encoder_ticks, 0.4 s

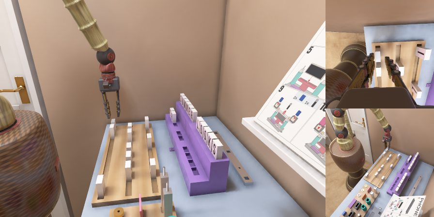R joints -30 11 39 103 -1 27 -49, 436 234 911, 1 0 -100, 98 -18 1, 31. Torso joints 274. Base. Camera 395 -714 1303, 28 88 -38, 95 -31 -2
1705,2170,2497,3215,2038,2354,1494,31,274,0,0,2048

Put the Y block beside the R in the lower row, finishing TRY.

1700,2174,2505,3218,2048,2341,1490,31,274,0,0,2048
